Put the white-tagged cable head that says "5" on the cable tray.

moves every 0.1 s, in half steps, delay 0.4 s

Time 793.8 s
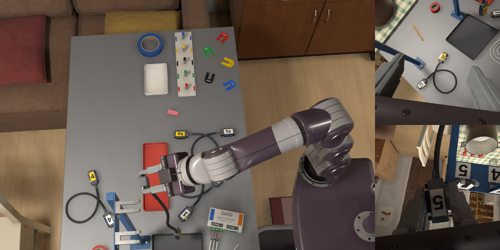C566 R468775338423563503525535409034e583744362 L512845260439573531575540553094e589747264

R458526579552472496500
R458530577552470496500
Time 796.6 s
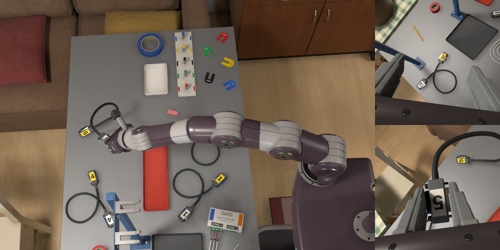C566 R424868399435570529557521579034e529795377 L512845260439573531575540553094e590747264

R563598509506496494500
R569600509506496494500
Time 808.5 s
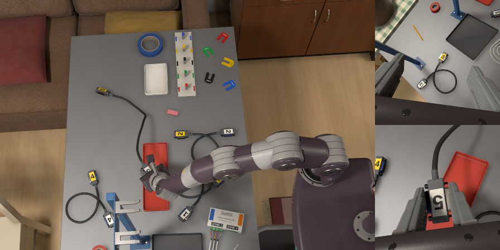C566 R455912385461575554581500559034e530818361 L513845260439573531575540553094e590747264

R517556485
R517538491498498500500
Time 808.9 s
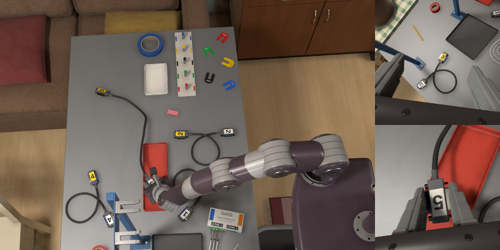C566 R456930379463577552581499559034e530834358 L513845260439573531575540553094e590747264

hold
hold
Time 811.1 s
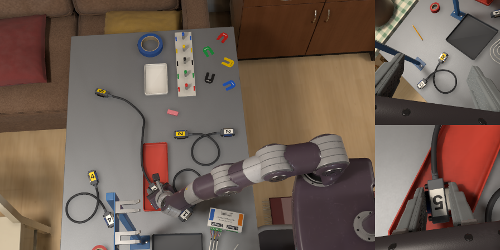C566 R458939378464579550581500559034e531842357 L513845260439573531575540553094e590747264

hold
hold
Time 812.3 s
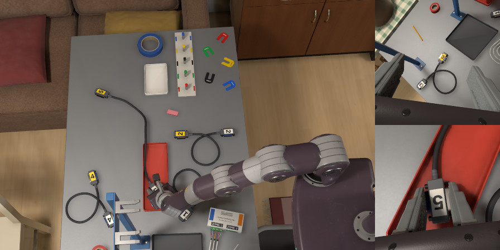C566 R458940378464579550581500559036e531843357 L512845260439573531575540553094e589747264

R514478501
R514466499500500502505
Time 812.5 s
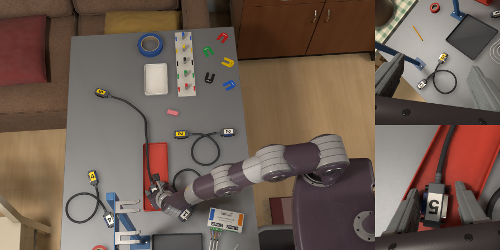C566 R458940378464579550581500559052e531843358 L512845260439573531575540553094e589747264

R514450497
R516438495502500502513
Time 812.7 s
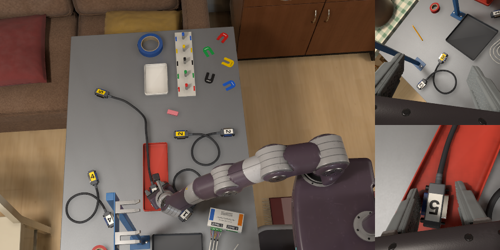C566 R458940378464579550581500559052e531842358 L512845260439573531575540553094e589747264

R517424491
R519418489502500500515
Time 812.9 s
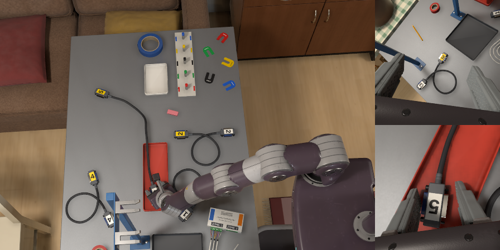C566 R459938377464579549581500559052e531839357 L512845260439573531575540553094e589747264

R519412487
R517412489500502500509
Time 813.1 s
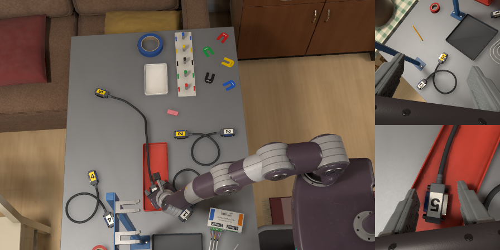C566 R459933377463579549581501559069e531832357 L512845260439573531575540553094e589747264

R517422489
R515440491
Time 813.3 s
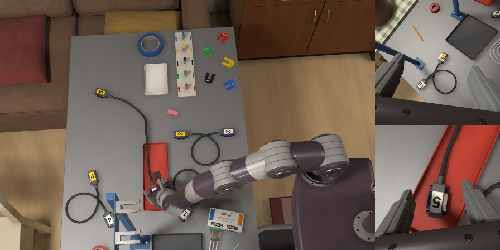C566 R460925375463579549580501559083e531823355 L512845260439573531575540553094e589747264

R512466497
hold
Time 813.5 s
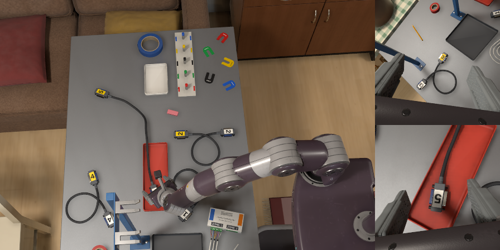C566 R462916374462579549580501560094e533814355 L512845260439573531575540553094e589747264

R506498504
hold
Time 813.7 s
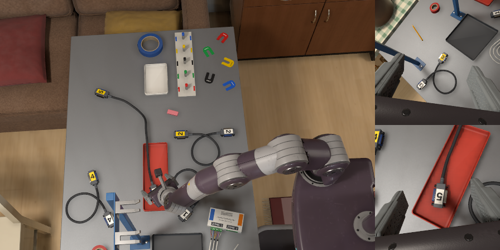C566 R463909372463579549581501559094e534808354 L512845260439573531575540553094e589747264

hold
hold
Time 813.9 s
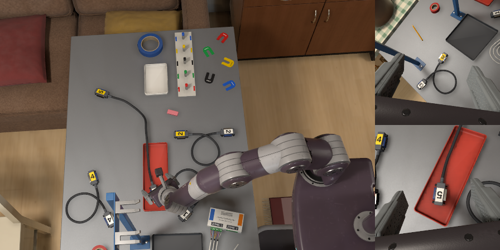C566 R463906372463579549581501559094e534807354 L512845260439573531575540553094e589747264

hold
hold
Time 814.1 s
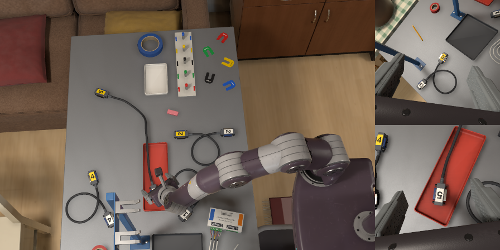C566 R463906372463579549581501559094e534807354 L512845260439573531575540553094e589747264

hold
hold
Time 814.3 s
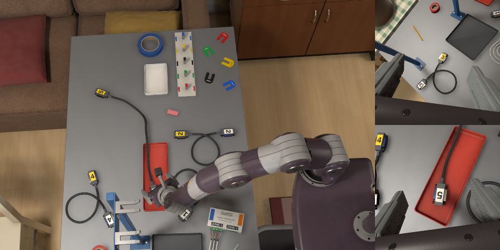C566 R463906372463579549581501559094e534807354 L512845260439573531575540553094e589747264

hold
hold
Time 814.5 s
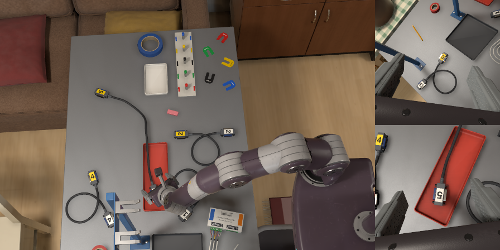C566 R463906372463579549581501559094e534807354 L512845260439573531575540553094e589747264

hold
hold
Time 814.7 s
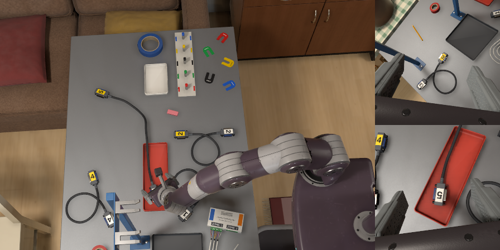C566 R463906372463579549581501559094e534807354 L512845260439573531575540553094e589747264

hold
hold
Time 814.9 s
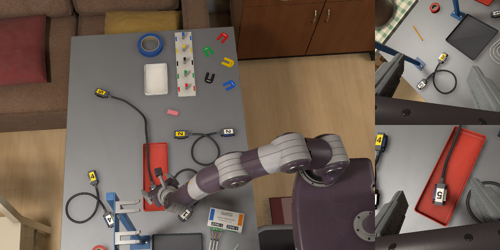C566 R463906372463579549581501559094e534807354 L512845260439573531575540553094e589747264

done
